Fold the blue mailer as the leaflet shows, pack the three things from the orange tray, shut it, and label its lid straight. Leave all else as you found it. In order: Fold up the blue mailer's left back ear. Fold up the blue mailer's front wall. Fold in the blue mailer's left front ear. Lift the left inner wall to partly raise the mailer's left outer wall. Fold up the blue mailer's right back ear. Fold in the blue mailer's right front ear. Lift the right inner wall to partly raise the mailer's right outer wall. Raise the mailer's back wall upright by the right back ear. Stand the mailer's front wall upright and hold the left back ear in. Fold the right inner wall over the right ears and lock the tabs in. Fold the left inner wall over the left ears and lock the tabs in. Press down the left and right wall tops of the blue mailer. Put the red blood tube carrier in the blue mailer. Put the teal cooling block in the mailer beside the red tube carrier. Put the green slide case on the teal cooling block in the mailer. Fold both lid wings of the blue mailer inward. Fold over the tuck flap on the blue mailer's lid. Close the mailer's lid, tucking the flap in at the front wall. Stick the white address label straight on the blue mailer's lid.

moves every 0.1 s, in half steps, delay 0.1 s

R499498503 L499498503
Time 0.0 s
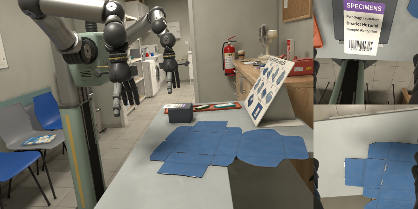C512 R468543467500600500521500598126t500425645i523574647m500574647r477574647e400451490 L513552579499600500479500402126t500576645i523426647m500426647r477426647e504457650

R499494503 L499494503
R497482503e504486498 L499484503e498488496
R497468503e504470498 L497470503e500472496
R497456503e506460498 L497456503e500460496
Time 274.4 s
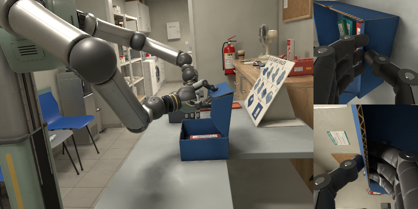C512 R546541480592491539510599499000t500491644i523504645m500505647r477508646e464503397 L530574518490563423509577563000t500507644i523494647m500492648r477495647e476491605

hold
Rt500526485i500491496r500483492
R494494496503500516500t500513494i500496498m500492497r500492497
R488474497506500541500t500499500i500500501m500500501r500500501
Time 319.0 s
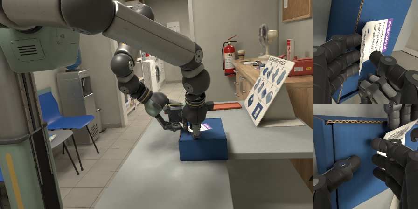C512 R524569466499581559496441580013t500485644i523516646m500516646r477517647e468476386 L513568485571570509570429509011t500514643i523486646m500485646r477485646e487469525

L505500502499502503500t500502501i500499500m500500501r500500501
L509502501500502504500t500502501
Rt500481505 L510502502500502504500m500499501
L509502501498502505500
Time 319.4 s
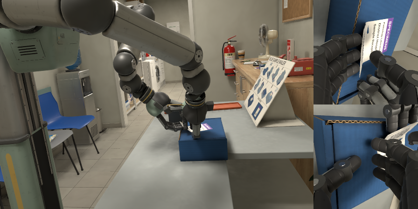C512 R524569466499581559496441581013t500485644i523516646m500516646r477517647e468476386 L515569485569572509571430509012t500515644i523486646m500485647r477485647e488469527

L509500501498502505500
L507500501500502504500
hold
hold
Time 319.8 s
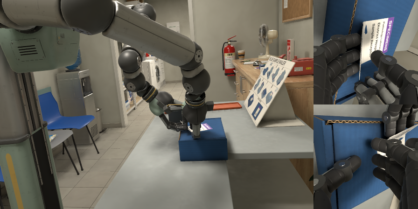C512 R524569466499581559496441581013t500485644i523516646m500516646r477517647e468476386 L517569485567574507574433508013t500516645i523485646m500485647r477485647e489468530

Rt500481506
Rt500480506
Lt500487497i500504501m500514495r500504500
hold
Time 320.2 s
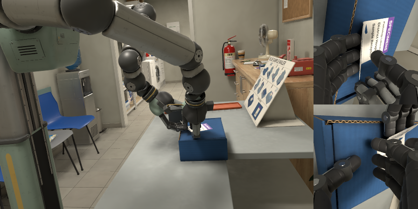C512 R524569466499581559496441580014t500484644i523516646m500516646r477517647e468476386 L517569485567574507574433508013t500516645i523485646m500485647r477485647e489468530

Li500503500
Lt500491497m500509497
Lt500488495m500514494
Lm500516492
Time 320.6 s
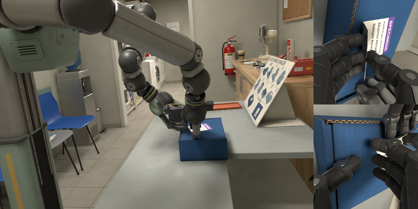C512 R524569466499581559496441580014t500484644i523516646m500516646r477517647e468476386 L516569485567574507574433508000t500507644i523489647m500493645r477489647e489468530

Rt500480504
hold
hold
hold
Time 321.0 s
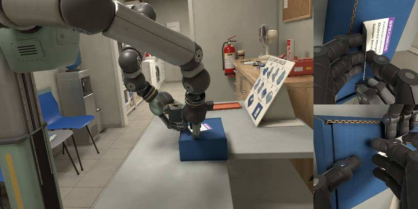C512 R524569466499581559496441580014t500484644i523516646m500516646r477517647e468476386 L516569485567574507574433508000t500506643i523489647m500493644r477489647e489468530

L501496502
L501494502499500503500
Rt500481505 L501492502500500504500
L503492503500500504500
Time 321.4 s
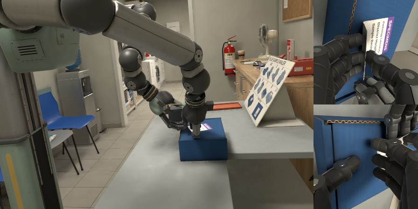C512 R524569466499581559496441580014t500484644i523516646m500516646r477517647e468476387 L517568485566575507575434508000t500506643i523489647m500493644r477489647e490467531

L503492503500500504500
L503490503498500505500
L503490503498500505500
L501492502500500504500
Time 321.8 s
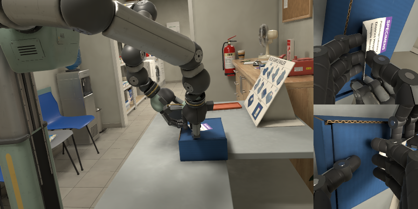C512 R524569466499581559496441580014t500484644i523516646m500516646r477517647e468476386 L517567485563578506577437509000t500506643i523489647m500493644r477489647e491465533

L501496502
hold
hold
hold
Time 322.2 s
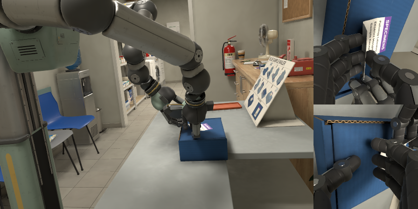C512 R524569466499581559496441580014t500484644i523516646m500516646r477517647e468476387 L517566485562579507578438508000t500506643i523489647m500493644r477489647e491464534

L503492503
L510486502499500503500
L512484503
L512484503
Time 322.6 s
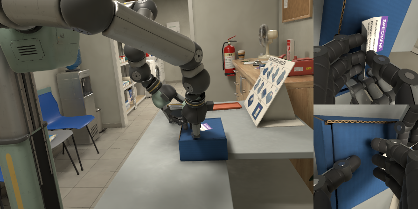C512 R524569466499581559496441580014t500484644i523516646m500516646r477517647e468476387 L519564485561579506579439509000t500506643i523489647m500493644r477489647e491463535

L510484504501500502500
L510486504
L510488502499498503500
L508488503
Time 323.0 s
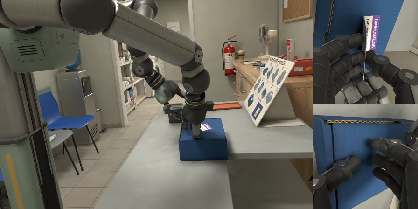C512 R524569466499581559496441580014t500484644i523516646m500516646r477517647e468476386 L521561485560580507579440509000t500506643i523489647m500493644r477489647e492460537

L505488502499500503500
L505486502
L505484502499500503500e500480500
L503486503m500508496e498476501
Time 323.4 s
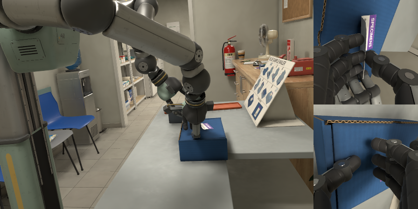C512 R524569466499581559496441580014t500484644i523516646m500516646r477517647e468476386 L523558485558581506581441509000t500506644i523489647m500493644r477489647e492459539

L503492503m500512494e499488498
Lm500516491e499494498
hold
hold
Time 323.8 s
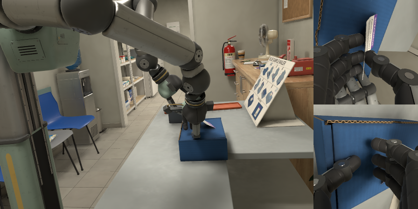C512 R524569466499581559496441580014t500484644i523516646m500516646r477517647e468476386 L524557486558582506581442509000t500506643i523489647m500493644r477489647e492455539

R495500493t500491504i500499500m500499500r500497500 L494480500502500495500
R503484481500504504500t500501502i500496500m500495500r500494500 L493464499501502487500e491472480
R530474463499510503500t500504500 L495466493500508480500e490472476
R555470455498514501500t500508499i500496500m500495500r500494500 L498478490501514476500
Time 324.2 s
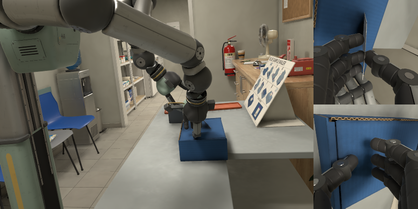C512 R525567463498581559498441581014t500481646i523514646m500513647r477513647e467475385 L523552485563577506577437508000t500506643i523489647m500493644r477489647e491452537

R567468452500516500500t500508499i500495500m500495500r500494500 L504490490500520474500
R569470453500516500500t500506499m500495500r500494499 L511500489500524474500
R567472454498516501500t500506499i500495500m500495500r500495499 L512504488500526474500
R564472456498514501500t500505500i500495500m500496500 L508502488499524477500e503518497
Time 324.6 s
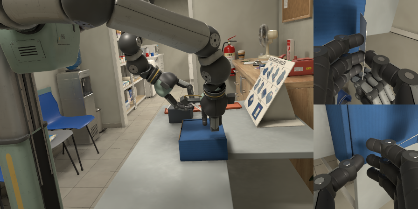C512 R540561452505581559508441580001t500490645i523509646m500508647r477506647e469472386 L526551482577564495564423497000t500506643i523489647m500493644r477489647e490451533

R537482474499510498500t500501500i500500499m500499500r500499500 L502500495500514485500e503516507
R512494493499504498500t500508497i500497499m500495498r500496499
R496500502t500511495i500495498m500492497r500494498
Rt500513493i500494498m500491496r500493497
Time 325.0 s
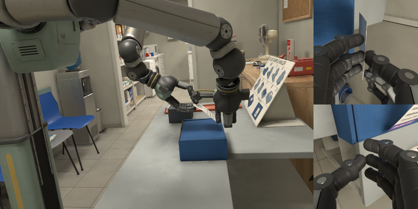C512 R548558447509581558512441580000t500493645i523506646m500507647r477503646e471471389 L527551480581557488556418491000t500506643i523489647m500493644r477489647e490453533

Rt500505498i500498500m500494498r500498500
Rt500501499i500502501m500496498r500503501
R495502519t500500499m500496499 L499504503
R490506548 L496514502e503520507
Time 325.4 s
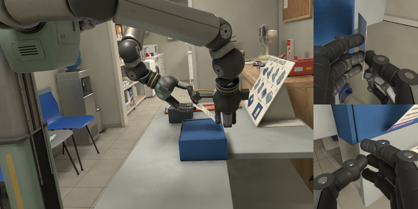C512 R548558447509581558512441580000t500494644i523503645m500507647r477501645e471471389 L527551480581557488556418491000t500506643i523489647m500493644r477489647e490453532

R488510570t500502499 L494522502498502501500e508528514
R489512576 L495524504e508530518
R486512575 L498522505e506528515
R485512573 L497518503e505526513
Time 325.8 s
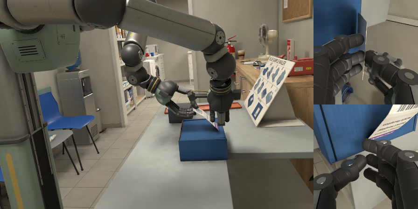C512 R546561462508581558512441580000t500493644i523504646m500507648r477503646e473473392 L527556480581557487557418491000t500506643i523489647m500493644r477489647e491458535

R485512573 L494514500502500504500e502520514
R486512571 L490512502501500508500e506512519
R487508557 L489512505500500511500e503506523
R495502528 L487512505501500513500
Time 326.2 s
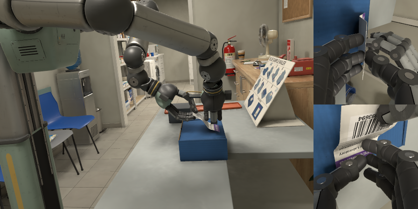C512 R543564477508581558512441580000t500493644i523504646m500507648r477503646e476477398 L526560480579561487560420491000t500506643i523489647m500493644r477489647e492463538

R499498507 L486514504504500514500
L489514500504500514500
L489514500501500513500
L491514504501500513500
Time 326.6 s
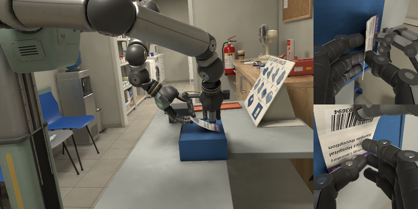C512 R543564479509581558512441580000t500493644i523504646m500507648r477503646e477477399 L523563481572568489568427489000t500506643i523489647m500493644r477489647e493463540

L491516504502500514500
L493516505501500513500
L493516503501500513500
L493516503503500512500
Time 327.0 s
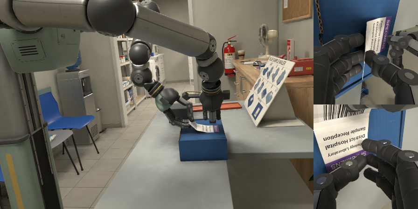C512 R543564479509581558512441580000t500493644i523504646m500507648r477503646e477477399 L522567481565575489574434489000t500506643i523489647m500493644r477489647e493464543

L494510500502500510500
hold
L496498502
hold
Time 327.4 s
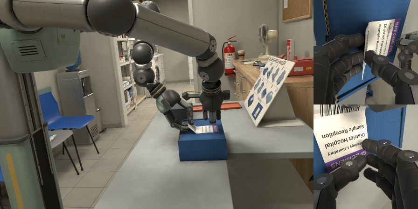C512 R543564479509581558512441580000t500493644i523504646m500507648r477503646e476477399 L521569481561579490578439488000t500506643i523489647m500493644r477489647e493464543

hold
hold
R496516502
R496534502m500496498
R496532502
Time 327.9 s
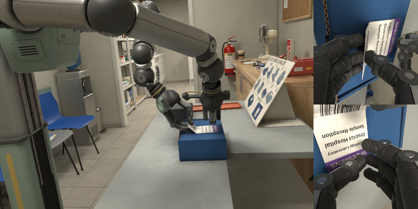C512 R543565479509581558512441580000t500493644i523504646m500507648r477503646e477478399 L521569481561579490578438488000t500506643i523489647m500493644r477489647e493464543

R496516502
R496510502
R496512502t500506497i500498499m500494497r500497499
Rt500515492i500492497m500487495r500491497
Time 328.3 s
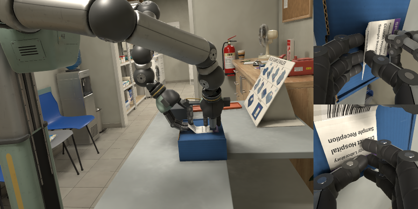C512 R543570478509581558512441580000t500495643i523504646m500508647r477503646e477481400 L521569481561579490578438488000t500506643i523489647m500493644r477489647e493464543

R495508504t500523485i500487493m500481491r500486493
R496506506t500520487i500490495m500482492r500489495
R496506502t500515490i500496498m500483493r500494497
Rt500510494i500503502m500484494r500497499 Lt500508501i500497500m500490501r500497500
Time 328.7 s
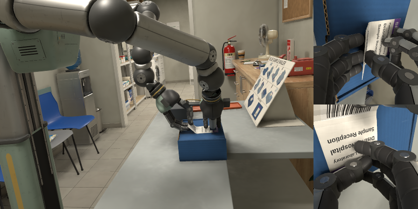C512 R543571479509581558512441580000t500500641i523494640m500510648r477496643e477481401 L521569481561579490578439488000t500506643i523489647m500493644r477489647e493464544

Rt500506497i500505503m500486495r500499500 Lt500516500
Rt500502499i500507503m500488495r500502501 Lt500513499m500490500
Rt500500501i500507503m500490496r500503502 Lt500517500m500489501
Rt500498501i500506503m500491497r500504502 Lt500512501m500490501
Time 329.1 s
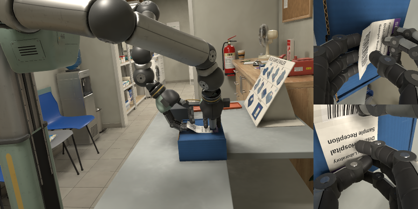C512 R543571479509581558512441580000t500499641i523498643m500510648r477497643e477481401 L521569481561579490578438488013t500516643i523486647m500485645r477486647e493464543

Rt500497502i500505503m500493498r500504503 Lt500507502m500492502
Rt500499500i500502501m500492497r500503502 Lt500502501m500498502
Lm500505502
Lm500510500
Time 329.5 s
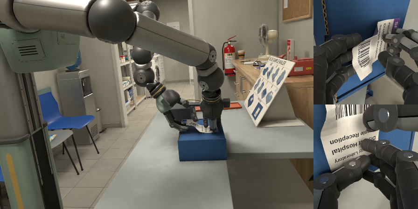C512 R543571479509581558512441580000t500498642i523504646m500510649r477499645e476481401 L521569481561579490578438488031t500526645i523486647m500477646r477486647e493464543

Rm500492497 L499498503m500510499
Lm500508499
Lm500507499
Lm500507499
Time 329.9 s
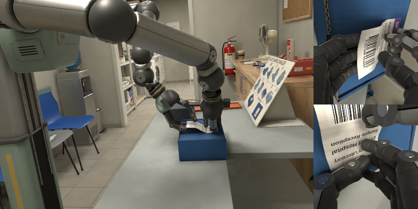C512 R543571479509581558512441580000t500497642i523504645m500509648r477501645e477481401 L521569481561579490578439488023t500526645i523486647m500485647r477486647e493464544

Rt500501500 Lm500507499
L499498503
L495498504
L491500504
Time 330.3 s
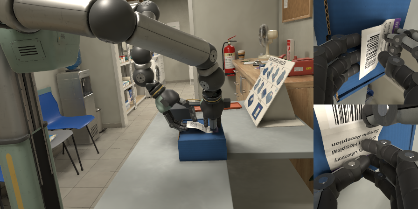C512 R543571478509581558512441580000t500497642i523504645m500509648r477501646e477481401 L521569481561579490578439488017t500526645i523486647m500491646r477486647e493464544

L491500504
hold
L496498502
hold
